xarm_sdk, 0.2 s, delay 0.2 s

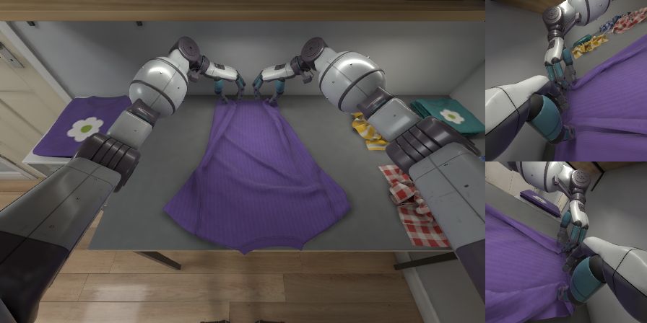R 923 -98 853, 6 19 -98, 32 93 20, 38, tips 21 29 153, 30 87 155, 6 87 154. L 927 45 852, 5 -19 -98, -30 93 -20, 39, tips 21 -28 153, 30 -88 155, 6 -88 155. Base. Head 0 54. Camera 214 0 1366, 58 0 -81, 0 -100 0
right.set_servo_cartesian([923.0, -98.3, 853.0, 168.6, -0.1, 161.2])
right.set_gripper_position(274)
right.move_thumb(21.3, 28.6, 153.3)
right.move_index(30.2, 87.3, 154.9)
right.move_middle(5.9, 87.2, 154.5)
left.set_servo_cartesian([926.9, 44.6, 851.7, -168.6, -0.4, -162.3])
left.set_gripper_position(279)
left.move_thumb(21.2, -28.4, 153.2)
left.move_index(29.8, -87.8, 154.6)
left.move_middle(5.7, -87.8, 154.8)
base.move(0.0, 0.0, 0.0)
head.move(0.0, 54.3)

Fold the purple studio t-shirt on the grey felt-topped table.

right.set_servo_cartesian([901.0, -109.9, 878.8, 168.7, -0.3, 161.6])
right.set_gripper_position(286)
right.move_thumb(21.5, 28.0, 153.2)
right.move_index(30.2, 87.7, 154.9)
right.move_middle(6.0, 87.6, 154.5)
left.set_servo_cartesian([903.8, 56.0, 875.9, -168.9, -0.6, -162.6])
left.set_gripper_position(289)
left.move_thumb(21.4, -27.9, 153.2)
left.move_index(29.8, -88.3, 154.6)
left.move_middle(5.7, -88.4, 154.8)
base.move(-0.1, 0.0, 0.0)
head.move(0.0, 54.2)
